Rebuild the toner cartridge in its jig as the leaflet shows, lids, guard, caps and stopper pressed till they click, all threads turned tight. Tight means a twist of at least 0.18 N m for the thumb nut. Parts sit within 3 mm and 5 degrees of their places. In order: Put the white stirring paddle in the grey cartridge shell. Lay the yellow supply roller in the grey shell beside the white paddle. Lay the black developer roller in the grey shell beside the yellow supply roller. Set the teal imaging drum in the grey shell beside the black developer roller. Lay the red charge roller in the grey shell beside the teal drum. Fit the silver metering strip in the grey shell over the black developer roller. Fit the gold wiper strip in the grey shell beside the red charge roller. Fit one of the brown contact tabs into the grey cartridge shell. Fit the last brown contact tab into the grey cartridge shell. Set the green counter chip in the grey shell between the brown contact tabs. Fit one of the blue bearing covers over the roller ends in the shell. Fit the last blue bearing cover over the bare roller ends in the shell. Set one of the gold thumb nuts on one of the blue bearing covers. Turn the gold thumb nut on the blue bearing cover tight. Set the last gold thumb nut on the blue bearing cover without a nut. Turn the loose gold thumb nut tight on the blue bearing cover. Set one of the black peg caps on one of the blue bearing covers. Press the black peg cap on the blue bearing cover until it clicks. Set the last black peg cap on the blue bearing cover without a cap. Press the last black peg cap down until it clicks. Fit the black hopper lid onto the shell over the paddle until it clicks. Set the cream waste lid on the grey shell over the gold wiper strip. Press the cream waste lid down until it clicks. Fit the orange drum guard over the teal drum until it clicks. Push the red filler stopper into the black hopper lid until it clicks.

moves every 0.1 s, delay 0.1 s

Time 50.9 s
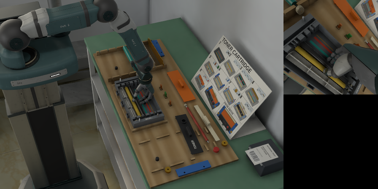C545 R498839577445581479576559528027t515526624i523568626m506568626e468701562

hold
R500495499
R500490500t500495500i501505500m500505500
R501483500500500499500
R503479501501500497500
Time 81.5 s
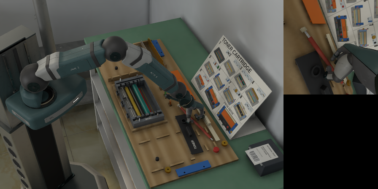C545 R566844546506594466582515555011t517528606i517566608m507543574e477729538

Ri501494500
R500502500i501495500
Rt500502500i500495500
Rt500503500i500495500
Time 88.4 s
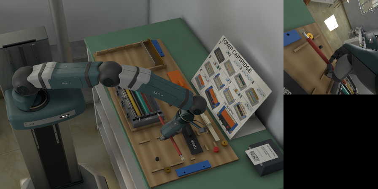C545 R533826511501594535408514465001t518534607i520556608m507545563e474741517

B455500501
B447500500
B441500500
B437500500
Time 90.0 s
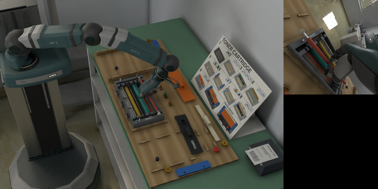C545 R510826573501594534408514464001t518534607i520556608m507545563e451741578

R500489500
R499480502
R493487514497502501500
R489503524494504501500
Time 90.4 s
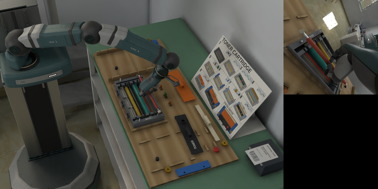C545 R510822573501594534408514464001t518534607i520556608m507545563e451738578

R492519520495503501500
R496528509
R498527502
R499519500
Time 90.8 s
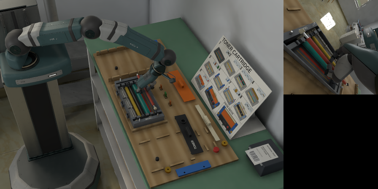C545 R507828581501596528406511467001t518534607i520556608m507545563e451737583

R500510500
hold
hold
hold
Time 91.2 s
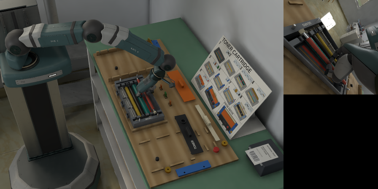C545 R507834581501596528406511467001t518534607i520556608m507545563e452741583

hold
R499501500500501501500
R499503500499501503500
R500504500
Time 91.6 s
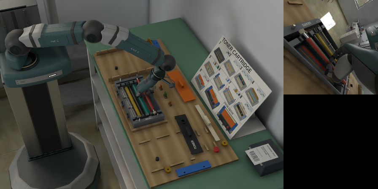C545 R507834581500596528406510468001t518534607i520556608m507545563e452741583

R500505500
R500504499500500500500
R500504499
R500504500
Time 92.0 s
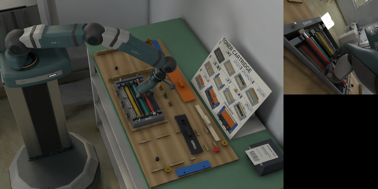C545 R507836581499596528406508468001t518534607i520556608m507545563e453745583

R499504500
R499502500
hold
hold
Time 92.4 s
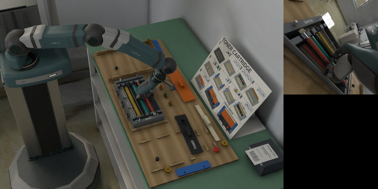C545 R507838581499596528406508468001t518534607i520556608m507545563e453746583

Rt501504498i500496498
Rt499500500i500499500
Rt500498500i500502500
Rt500495501i500505500
R500500500t500497500i499507500m500499503
Rm500500506
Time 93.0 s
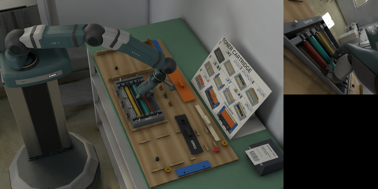C545 R507838581499596528406508468004t518532607i519558608m507545563e453746583

Rt500501499m500500506
Ri499501500m500500506
Rm500499505
hold
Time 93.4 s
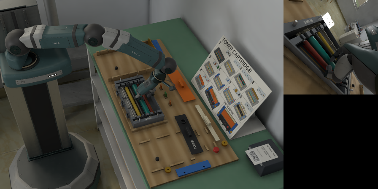C545 R507838581499596528406508468007t518531607i518563608m507544570e453746583

Rm500500502
hold
hold
R500495500
R500489500
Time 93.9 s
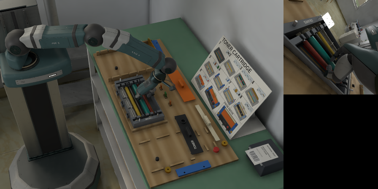C545 R507838581499596528406508468007t518531606i518563608m507543574e453746583

R499483500
R499480500
R500487500
R500495500
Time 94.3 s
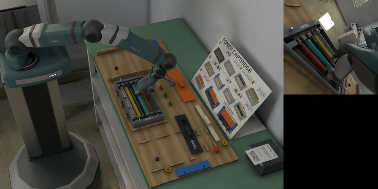C545 R507831581499596528406508468007t518531606i518563608m507544574e452741583

hold
hold
hold
Rt500497505i499504506m499500505
Rt500486514i498517515m499501520
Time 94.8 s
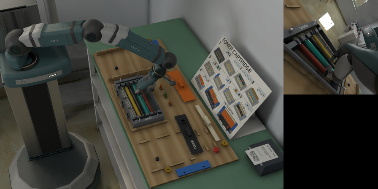C545 R507830581499596528406508468007t518531607i518563609m507543574e452740583

Rt500473517i502531516m498528543
Rt499464511i504535508m498550545
Rt499471503i506523501m501558527
Rt498484499i506510499m502535507
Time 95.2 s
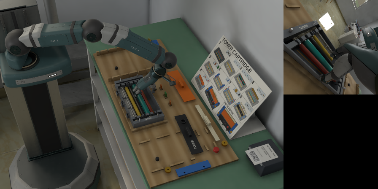C545 R507830581499596528406508468062t517504624i518596626m504567618e452740583

Rm502518499
Ri502501500
hold
hold
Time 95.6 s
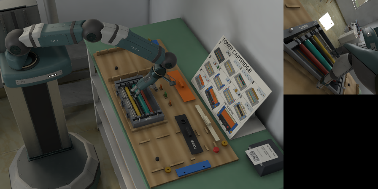C545 R507830581499596528406508468096t515488623i524605625m506606625e452740583

R500488502501498499500t500510501i500495501m500493500
R500477505503495498500t500516501i500486501m500487500
R500478515507487493500t500514501i500486501m500487501
R500488524510479489500t500512500i500489500m500487501
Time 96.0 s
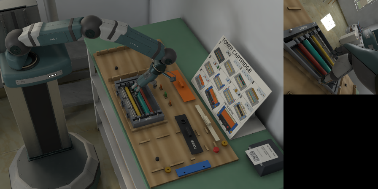C545 R507824582500595531408512463080t516500624i524595626m506597625e451736583

R501494528511475488500t499512500i500490500m500488500
R501498528511474488500t500513500i500490500m500488500
R501500527510473488500t500512500i500490500m500488500
R501501527510473488500t500510500i500489500m500488500
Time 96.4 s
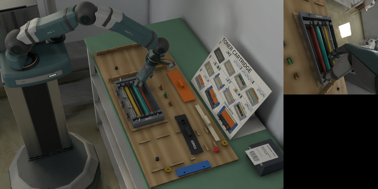C545 R507822595502588547432535436052t515515625i524582626m506582625e446723589

R502501528509473488500t500509500i500487500m500488500
R502501528508472488500t500509500i500487500m500487500
R502501528507472488500t500509500i500493500m500494500
R502500527506472488500t500504500i500494500m500495500
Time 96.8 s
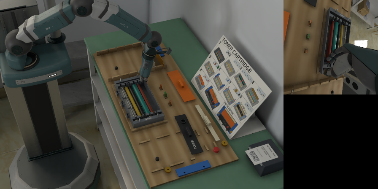C545 R508822608495582557470553421025t515526625i524567626m506566626e442716594

R502500528505472488500t500500499i500497499m500499499
R502500528504472488500t500504499i499495499m500496499
R502501528503472488500t500502500i500499500m500499500
R502500529502472488500t500504499i500498499m500498499
